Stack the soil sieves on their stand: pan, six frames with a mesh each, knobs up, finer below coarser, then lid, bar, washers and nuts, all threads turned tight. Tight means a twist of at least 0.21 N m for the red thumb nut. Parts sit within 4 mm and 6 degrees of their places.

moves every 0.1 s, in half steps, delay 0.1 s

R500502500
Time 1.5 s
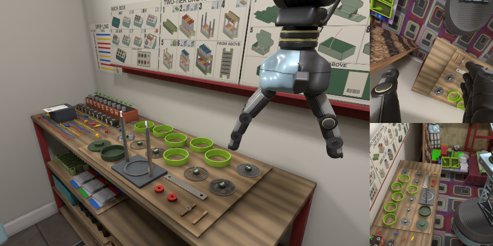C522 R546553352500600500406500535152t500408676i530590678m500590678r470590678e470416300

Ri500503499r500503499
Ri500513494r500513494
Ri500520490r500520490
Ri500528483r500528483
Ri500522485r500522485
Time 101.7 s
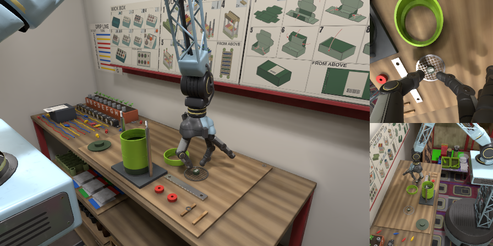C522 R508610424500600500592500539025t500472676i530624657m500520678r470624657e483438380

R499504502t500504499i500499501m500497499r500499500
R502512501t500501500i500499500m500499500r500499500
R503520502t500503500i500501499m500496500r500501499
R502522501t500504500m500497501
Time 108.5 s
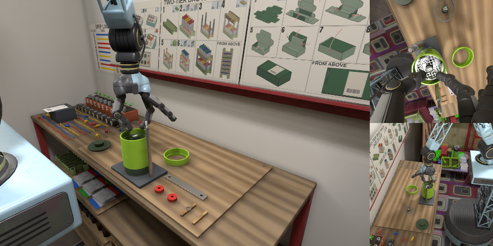C522 R456576431500600500592500539022t500476676i530624657m500522678r470624657e446412367

R523476509t500492500m500508500
R540464516t500490500m500511500
R556460525t500488500m500511500
R572478533t500488500m500512500
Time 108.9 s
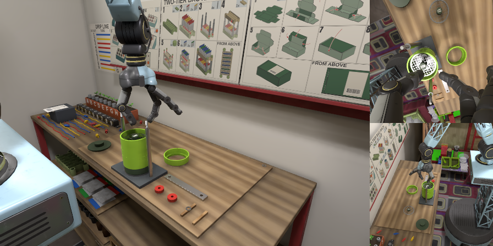C522 R463569434500600500592500539039t500468676i530624657m500530678r470624657e447410364

R582504536500498500500t500488500m500512500e549520514
R586530538t500488500m500512500
R581548535t500487500m500512500
R567566530t500487500m500511500
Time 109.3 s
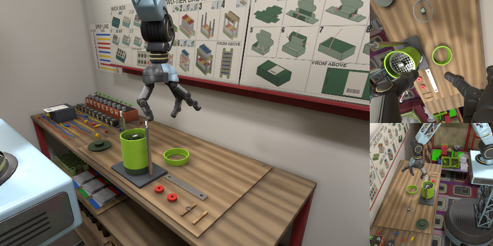C522 R480571441500600499592501540066t500455676i530624657m500545678r470625657e456415367

R554578528t500487500m500511500
R536588522t500487499m500512499
R517596517t500487499m500512499
R502596511t500487500m500512500
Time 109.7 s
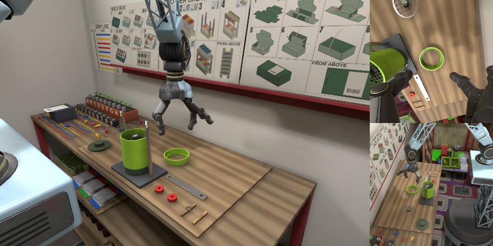C522 R490588447499600499592501540094t500440676i530624657m500558678r470625657e467427379

R493588507t500487500m500512500
R489572502t500488500m500510500
R490552500m500506500
R494528501
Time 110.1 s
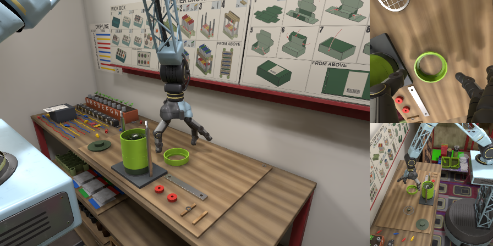C522 R489605448500600499592501540122t500426676i530624657m500572678r470625657e471438390

Rt500499500
hold
hold
R503516500t500503500m500499500
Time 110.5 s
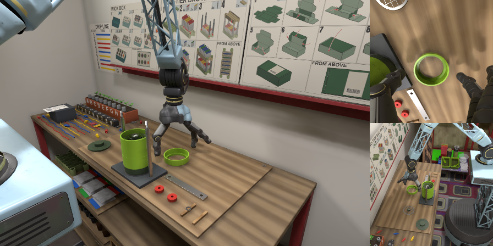C522 R489607448500600500592500540126t500424676i530624657m500574678r470625657e470440392

R503530500t500507500m500495500
R503534500t500510500m500492500
R503530500t500510500m500489500
R503522500t500508500m500489500
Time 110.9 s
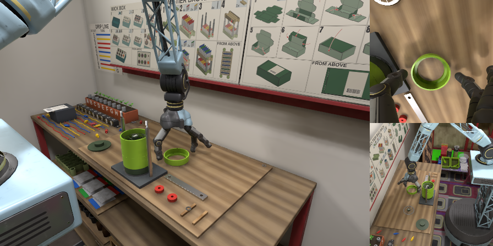C522 R489613448500600500592500540113t500431676i530624657m500568678r470625657e472443394

R502516501m500489500
Rt500505500m500495500
R500504500t500506500m500495500
Rt500497500
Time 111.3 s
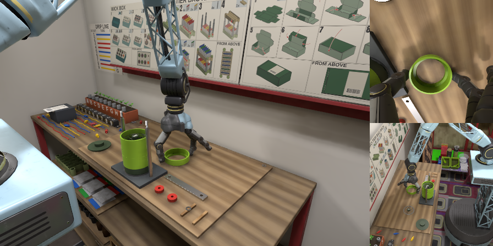C522 R489615449500600500592500540097t500437676i530624657m500558678r470625657e472445396

R500500500t500501500i500499502m500489500r500497503
R500486500t500506500i500496504m500482499r500494505
R502468501t500510501i500493506m500482499r500493506
R508442506500502500500t500516500i500491507m500480498r500492506
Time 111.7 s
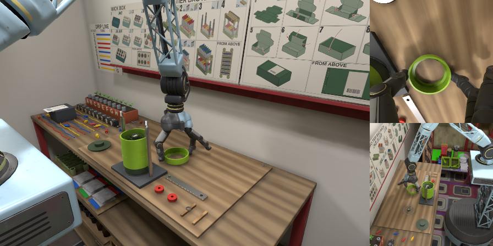C522 R490613449500600500592500540094t500435676i530622659m500553678r470621660e472444395

R516422511i500491507m500481498r500492506
R515404513500502500500t500514500i500495504m500482498r500492506e491444447
R503396510500502500500t500513500m500483499r500492505
R482398497t500512500i500499501m500484499r500492505
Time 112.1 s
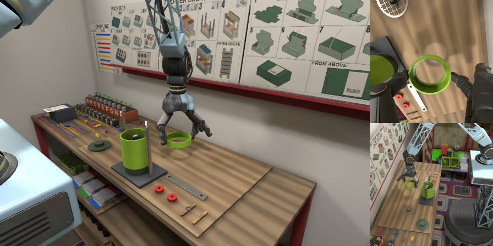C522 R492595451500600501592499538094t500437676i530609669m500554678r470612667e470435387

R460404484t500511500m500485499r500492505
R438418474r500492505
R423434463r500492504
R412458455r500492504
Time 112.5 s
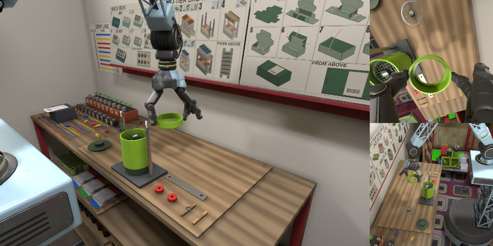C522 R482575447501600501592499538094t500437676i530607671m500554678r470602673e460421375

R406478449
R410496447
R419508448499498502500
R438512456
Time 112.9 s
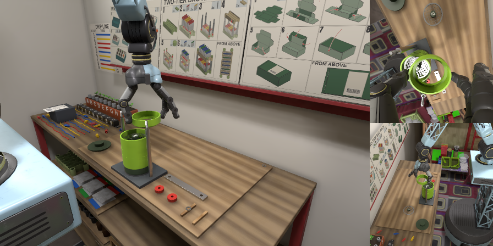C522 R463570436501600501592499538094t500437676i530607671m500554678r470596676e448412366

R457510467
R479506485
R493502495
hold
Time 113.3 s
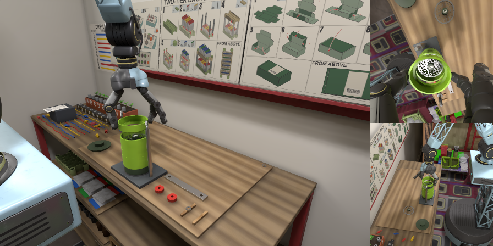C522 R455572430501600501592499539094t500437676i530607671m500554678r470595676e444409363

hold
R501514498
R503524500
R502528501
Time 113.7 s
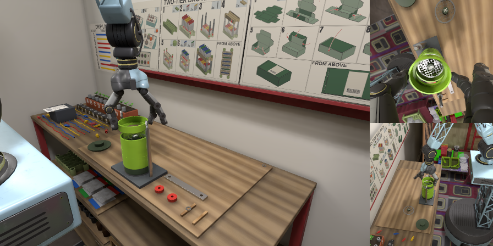C522 R455573430500600500592500539094t500437676i530607671m500554678r470595676e444410364

R500524500
R498520499
R500516500
R500512500
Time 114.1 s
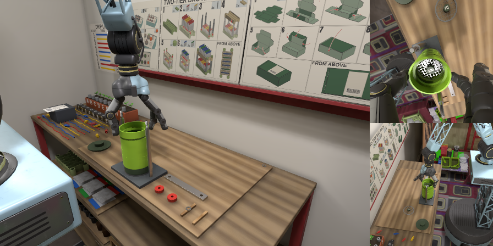C522 R455578430500600500592500539094t500437676i530607671m500554678r470595676e445412368

R500508500
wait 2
R500502500
hold
Rt500508500i500501499m500488499r500499500
R498504499t500503500i500501500m500496500r500499500
Rt500499500m500501500r500501500
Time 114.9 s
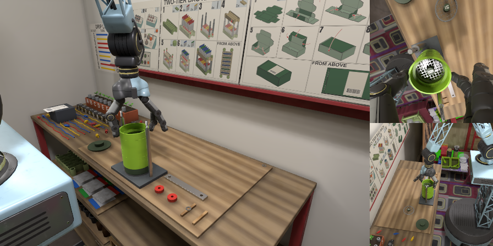C522 R455579430500600500592500539094t500437676i530606671m500554678r470595676e446413369

R500504500i500501499r500501500
R500500500t500499500
R500490500t500499500m500501500e504492483
R500476500t500496500m500502500
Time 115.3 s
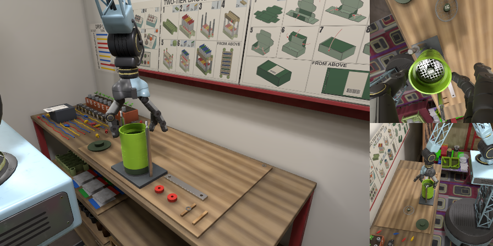C522 R455579430500600500592500539097t500436676i530606671m500556678r470596676e446413369

R501464498t500493500i500506496m500509500r500509495
R500462500i500512491m500510500r500517490
R500478500t500497500i500513490r500522486
R502494501t500501500i500512491r500518488
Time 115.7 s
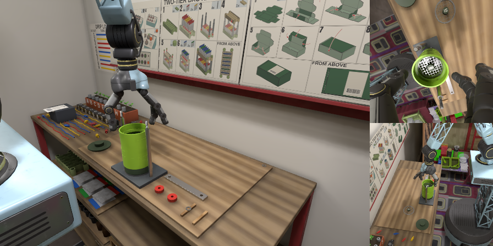C522 R455572430500600500592500539110t500430676i530611668m500563678r470603672e445410364

Ri500508494r500512491
Ri500505496r500507494
R497500500t500504500i500502498m500499500r500505496
R488494511t500507500m500495500
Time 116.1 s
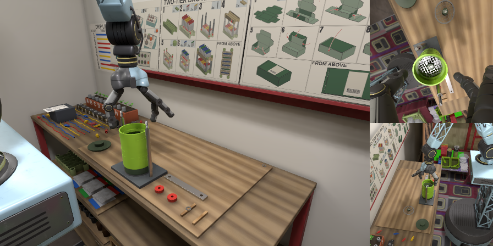C522 R455571430500600500592500539112t500431676i530624658m500566678r470622659e445409363

R476486524t500510500m500492500
R460484543t500510500m500489500
R450492561t500508500m500489500
R454518573500502500500t500506500m500489500
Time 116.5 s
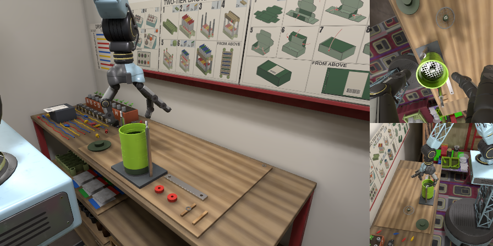C522 R450568435500600500592500539096t500439676i530622660m500559678r470625657e442409364

R465546578t500505500m500489500
R479564578t500506500m500488500
R491572576t500507500m500488500
R500576573t500509500m500488500
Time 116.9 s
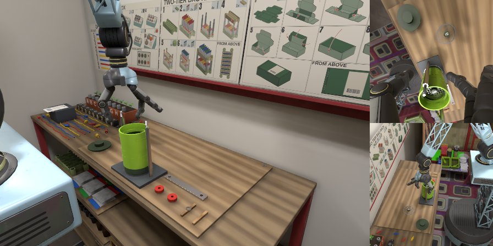C522 R442576452500600499593500538077t500445676i530621660m500546678r470625657e441418379

R510578570t500510500m500488500
R515578569t500512500m500488500
R518578569503498500500t500512500m500488500
R517576566t500512500m500495500
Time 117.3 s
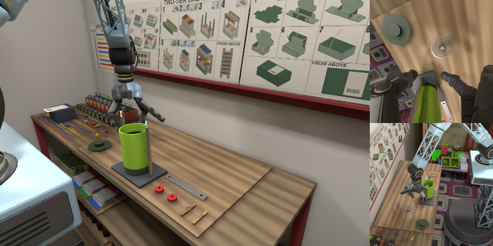C522 R443592467500600499593500538052t500456676i530621660m500531678r470625657e443433397

R516570560t500512500m500495500
R514556549t500512500m500496500e517554539
R512542535t500502499m500496499e514540525
R507524517t500507498i500501499m500486496r500497502e506518512
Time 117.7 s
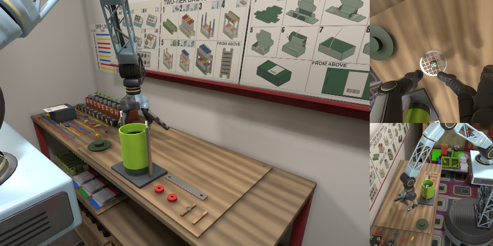C522 R446607481500600499592500539031t500469676i530621660m500524678r470625657e446448409

R502508504t500503500i500503497m500499500r500499500e502502501
Rt500504500r500501499e500494497
Rt500500501m500505502
R500502500500498500500t500502501i500505496m500503501
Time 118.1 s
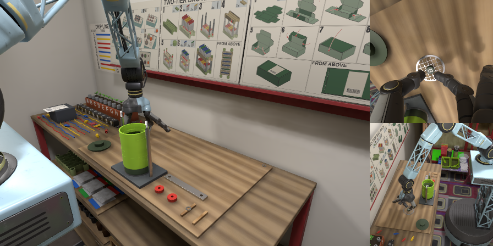C522 R447609483500600500592500539021t500474675i530621661m500519677r470623658e447451411

R500502500t500502500
R503508500t500503500i500503497m500497500
R503518500t500506500i500501499m500495500
R501524498m500495500
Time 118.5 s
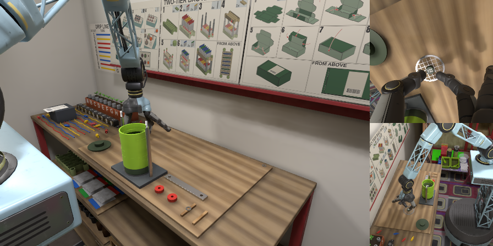C522 R447610483500600500592500540022t500476676i530624657m500521678r470625656e447451411

R501520498t500505500m500495500
R501514498t500505500m500495500
Rt500505500m500494500
Rt500505500m500494500
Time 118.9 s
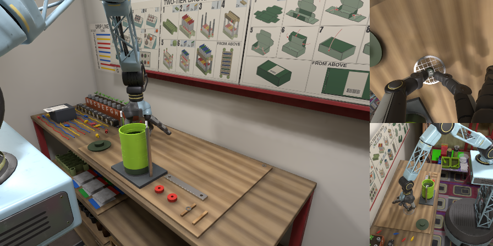C522 R447614483500600500592500540008t500482676i530625657m500514678r470625657e447453413

R500502500t500505500m500494500
Rt500506500
Rt500505500
Rt500502499m500495498r500499501
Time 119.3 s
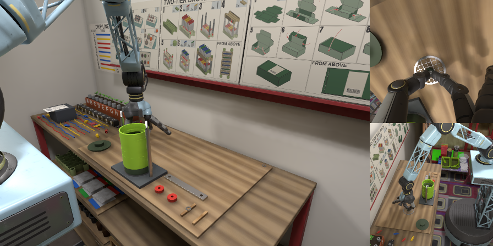C522 R447614483500600500592500540000t500486676i530625657m500510679r470625657e447453413

Rt500507496i500496503m500486493r500495504
Rt500512494i500493506m500479489r500493506
Rt500514493i500493506m500476488r500493506
Ri500492506r500492506
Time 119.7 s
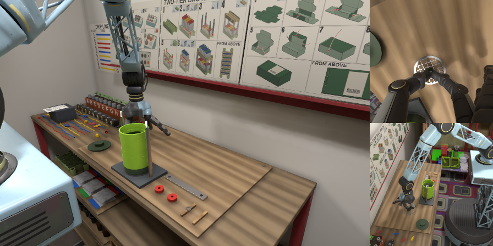C522 R447614483500600500592500540000t500486676i530620661m500509679r470620661e447453413

Ri500492506r500492506
R498498499i500492506r500492506
R500484497i500492505r500492505
R503458495i500492505r500492505
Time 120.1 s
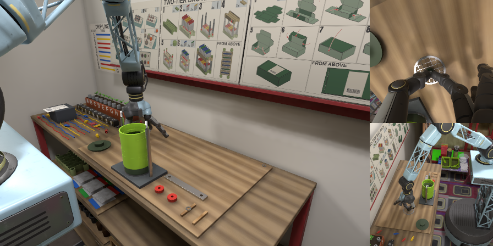C522 R447613483500600500592500540000t500486676i530611668m500509679r470611668e447453413

R507434490i500492505r500493504
R511416481i500492504r500492504
R517408468
R522404462i500496502r500494503
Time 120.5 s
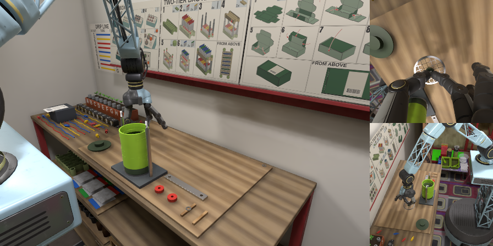C522 R449598480500600500592499540000t500486676i530601674m500509679r470601673e447443406

R525406457i500495502r500494502
R526410450
R527414441
R525422432
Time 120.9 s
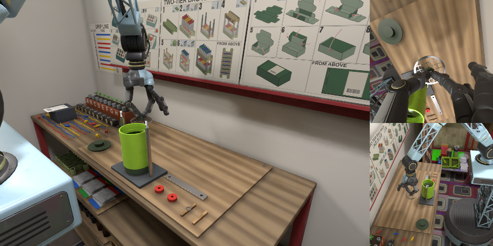C522 R455577469500600501592499540000t500486676i530595676m500509679r470594676e448428390

R522432423
R514452410
R504476400
R494498401e493464434
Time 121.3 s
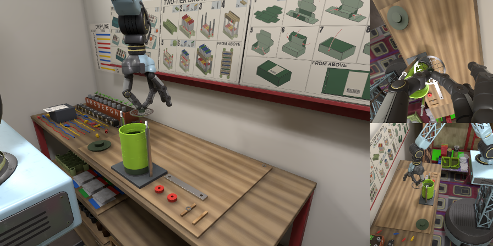C522 R458564452500600501592499540000t500486676i530595676m500509679r470594676e447415372

R486514408
R485518424
R486516444
R490512466
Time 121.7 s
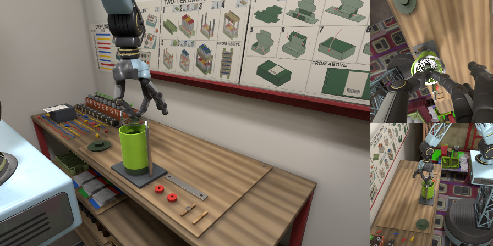C522 R456566433500600501592499540000t500486676i530595676m500509679r470594676e444408361

R495508487
hold
R500502500
hold
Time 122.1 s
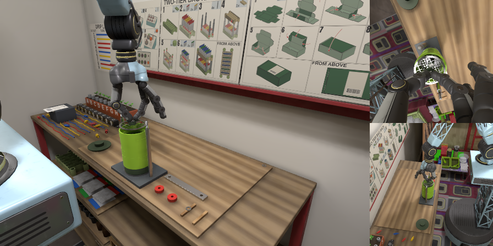C522 R455567430500600500592500540000t500486676i530595676m500509679r470594676e444408360

R502504501
R503508502
R503514502
R503516500
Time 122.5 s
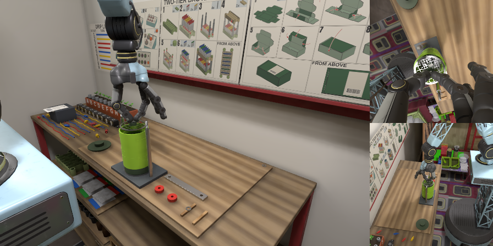C522 R455568430500600500592500540000t500486676i530595676m500509679r470594676e444408360

R501520498
R500526500
R502526501
R502522501
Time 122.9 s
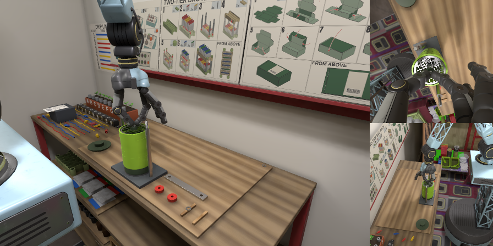C522 R455573430500600500592500540000t500486676i530595676m500509679r470594676e445410363

R503514500
R503510500
hold
R500504500
